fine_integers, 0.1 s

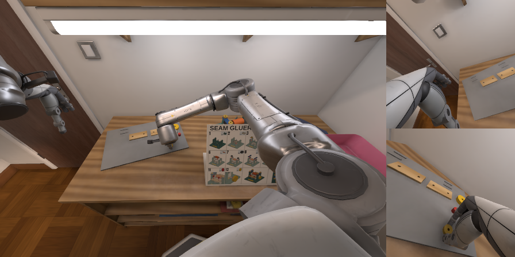R 621 -178 26, 2 -1 -100, 90 -44 2, 10, tips 15 31 135, 17 66 135, 7 47 78, -11 43 69. L 634 152 361, 0 0 -100, -100 0 0, 104, tips 9 10 133, 25 -112 135, 6 -113 135, -11 -113 131. Base. Head -30 44. Camera 127 -41 648, 62 -36 -70, -50 -86 0
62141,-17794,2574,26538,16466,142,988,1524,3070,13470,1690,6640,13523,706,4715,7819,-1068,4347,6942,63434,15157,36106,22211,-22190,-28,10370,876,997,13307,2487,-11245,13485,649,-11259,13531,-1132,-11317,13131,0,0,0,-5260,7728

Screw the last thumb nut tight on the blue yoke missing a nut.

62193,-17853,2425,26511,16435,162,0,1719,4845,12981,1868,5317,13113,705,4709,7521,-1068,4346,6655,63462,15129,36104,22217,-22197,-29,10370,876,997,13307,2488,-11245,13485,649,-11259,13531,-1132,-11317,13131,4,-3,0,-5268,7726
